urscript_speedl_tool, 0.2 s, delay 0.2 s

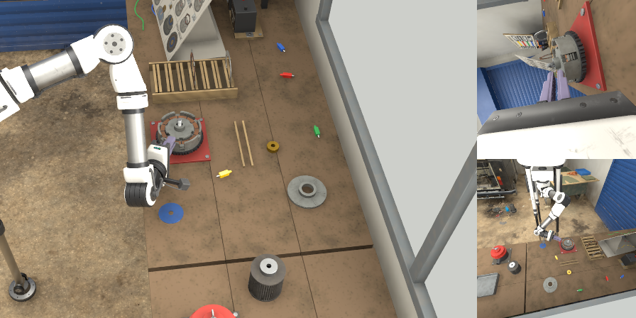R -96 1386 1170, 26 23 94, -2 97 -23, 6. Base. Camera 2274, 5 78 63, 100 -6 0

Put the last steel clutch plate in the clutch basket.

speedl(in_tool([0.096, -0.072, 0.112, -0.15, -0.37, -1.13]), a=5)
rq_move(209)
set_base([0.000, 0.000, 0.00])
